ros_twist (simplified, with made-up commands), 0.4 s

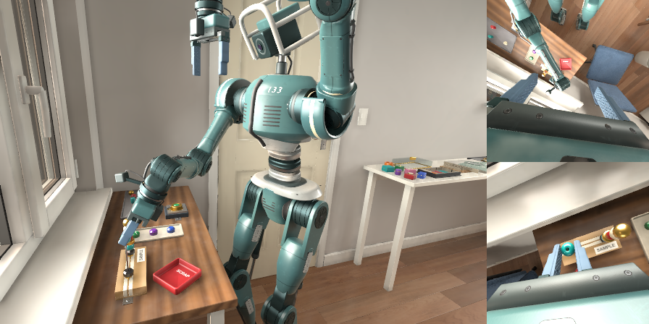R 573 -9 912, 46 -24 -86, -48 -88 -1, 25. L 351 37 1335, 0 0 -100, 0 100 0, 110. Base. Camera 751 637 1287, -64 -72 -26, -75 65 4

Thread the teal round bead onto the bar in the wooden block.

right_twist: {linear: {x: 0.000, y: 0.000, z: -0.043}, angular: {x: 0.00, y: 0.00, z: 0.00}}
right_gripper: {position: 0.000}
left_twist: {linear: {x: 0.000, y: 0.000, z: 0.000}, angular: {x: 0.00, y: 0.00, z: 0.00}}
left_gripper: {position: 0.110}
cmd_vel: {linear: {x: 0.000, y: 0.000}, angular: {z: 0.000}}
